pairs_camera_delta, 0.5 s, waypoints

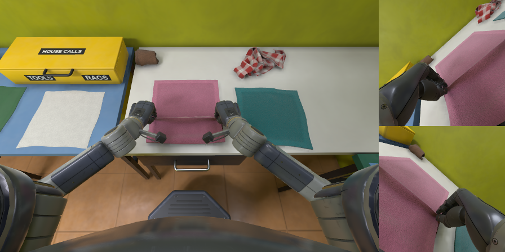R 112 -37 678, -6 15 99, -16 -98 14, 0, tips 15 37 125, 20 51 126, 3 49 125, -13 47 122, -28 49 109. L -142 -37 677, 6 15 99, -15 98 -14, 0, tips 14 -39 125, 20 -52 126, 3 -51 126, -13 -47 121, -28 -49 109. Base. Head 0 62. Camera 1400, 0 -47 -88

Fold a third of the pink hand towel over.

R: position x=+0 y=+0 z=+14 rotation rx=-6.8 ry=+1.9 rz=+1.0 thumb thumb_x=+4 thumb_y=+32 thumb_z=-15 index index_x=-1 index_y=-19 index_z=-8 middle middle_x=+2 middle_y=-8 middle_z=-4 ring ring_x=+0 ring_y=+0 ring_z=+0 little little_x=+0 little_y=+0 little_z=+0 | L: position x=+0 y=+1 z=+14 rotation rx=-6.9 ry=-1.7 rz=-1.1 thumb thumb_x=+5 thumb_y=-31 thumb_z=-14 index index_x=-1 index_y=+19 index_z=-9 middle middle_x=+1 middle_y=+10 middle_z=-5 ring ring_x=+0 ring_y=+0 ring_z=+0 little little_x=+0 little_y=+0 little_z=+0 | base forward=+0 left=+0 turn_left=+0.0 | head pan=+0.0 tilt=-0.1
